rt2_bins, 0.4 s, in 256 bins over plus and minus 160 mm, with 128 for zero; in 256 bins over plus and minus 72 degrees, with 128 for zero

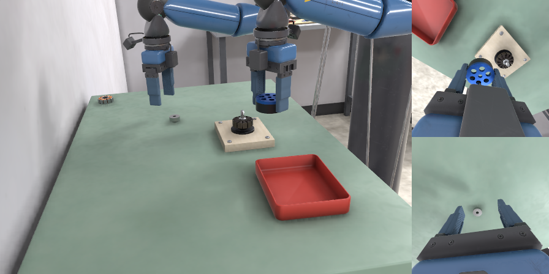R 391 -409 64, 0 0 -100, -94 -35 0, 76. L 386 -92 98, 0 0 -100, -23 -97 0, 57. Base. Camera 1083 309 376, -70 -59 -40, -62 78 -6

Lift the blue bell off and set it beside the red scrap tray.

0 127 101 129 128 128 100 49 127 198 122 128 128 128 128 128 128 128
